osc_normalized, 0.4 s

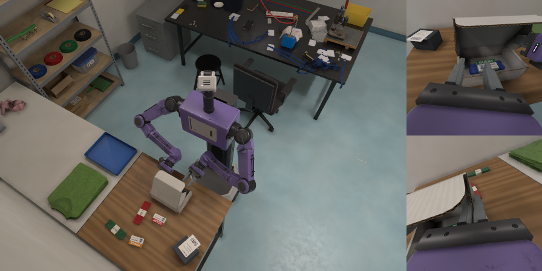R 472 -160 133, 94 -13 -31, -16 -98 -9, 7. L 382 20 133, 93 -20 -31, -26 -95 -16, 43. Base. Camera 901 524 1800, -45 -30 -84, -51 86 -4

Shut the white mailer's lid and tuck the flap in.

[0.000, 0.000, 0.000, 0.000, 0.000, 0.000, 0.89, -0.041, -0.132, 0.194, 0.251, 0.044, -0.365, -0.06, 0.000, 0.000, 0.000]
